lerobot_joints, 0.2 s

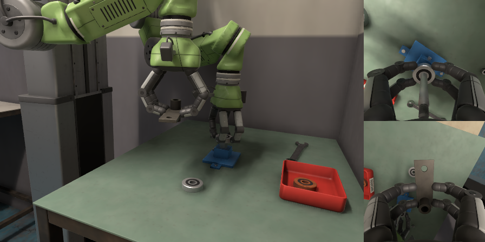R joints -7 -66 63 116 119 148 -59, 246 -178 147, 0 0 -100, -99 -10 0, 25, tips 19 -20 130, 18 21 129, -18 21 130, -18 -20 130. L joints -39 -31 59 74 46 -128 16, 336 -10 51, -1 0 -100, -37 93 0, 24, tips 18 20 130, 18 -21 130, -18 -23 130, -18 22 130. Torso joints 814. Base. Camera 373 -645 260, -22 94 -25, 97 24 3
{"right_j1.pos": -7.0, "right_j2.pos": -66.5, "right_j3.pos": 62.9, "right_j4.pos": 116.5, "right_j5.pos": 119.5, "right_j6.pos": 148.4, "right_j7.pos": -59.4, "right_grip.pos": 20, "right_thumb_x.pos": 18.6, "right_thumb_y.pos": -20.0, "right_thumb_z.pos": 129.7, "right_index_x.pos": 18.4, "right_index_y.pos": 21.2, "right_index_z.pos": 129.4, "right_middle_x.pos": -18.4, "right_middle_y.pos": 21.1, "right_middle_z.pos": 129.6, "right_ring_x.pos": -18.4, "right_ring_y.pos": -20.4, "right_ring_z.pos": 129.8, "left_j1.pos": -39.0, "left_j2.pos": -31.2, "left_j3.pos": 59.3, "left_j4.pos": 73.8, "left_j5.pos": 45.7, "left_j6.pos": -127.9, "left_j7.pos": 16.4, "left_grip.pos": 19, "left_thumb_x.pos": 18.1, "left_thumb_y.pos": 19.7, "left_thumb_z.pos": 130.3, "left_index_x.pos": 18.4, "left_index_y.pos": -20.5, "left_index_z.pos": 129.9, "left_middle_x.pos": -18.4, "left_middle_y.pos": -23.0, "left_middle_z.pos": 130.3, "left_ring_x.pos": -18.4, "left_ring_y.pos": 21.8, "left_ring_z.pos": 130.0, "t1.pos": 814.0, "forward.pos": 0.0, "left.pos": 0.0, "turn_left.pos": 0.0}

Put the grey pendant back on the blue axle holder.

{"right_j1.pos": -7.0, "right_j2.pos": -66.6, "right_j3.pos": 63.0, "right_j4.pos": 116.4, "right_j5.pos": 119.4, "right_j6.pos": 148.5, "right_j7.pos": -59.5, "right_grip.pos": 8, "right_thumb_x.pos": 18.4, "right_thumb_y.pos": -5.6, "right_thumb_z.pos": 121.8, "right_index_x.pos": 17.4, "right_index_y.pos": -0.9, "right_index_z.pos": 117.3, "right_middle_x.pos": -19.4, "right_middle_y.pos": 0.0, "right_middle_z.pos": 117.7, "right_ring_x.pos": -19.4, "right_ring_y.pos": 1.6, "right_ring_z.pos": 116.8, "left_j1.pos": -38.9, "left_j2.pos": -31.2, "left_j3.pos": 58.9, "left_j4.pos": 73.9, "left_j5.pos": 45.4, "left_j6.pos": -127.4, "left_j7.pos": 16.0, "left_grip.pos": 8, "left_thumb_x.pos": 18.1, "left_thumb_y.pos": 10.7, "left_thumb_z.pos": 124.7, "left_index_x.pos": 16.4, "left_index_y.pos": -9.5, "left_index_z.pos": 125.9, "left_middle_x.pos": -19.4, "left_middle_y.pos": -6.9, "left_middle_z.pos": 121.4, "left_ring_x.pos": -20.4, "left_ring_y.pos": 7.8, "left_ring_z.pos": 124.1, "t1.pos": 814.1, "forward.pos": 0.1, "left.pos": 0.0, "turn_left.pos": 0.0}
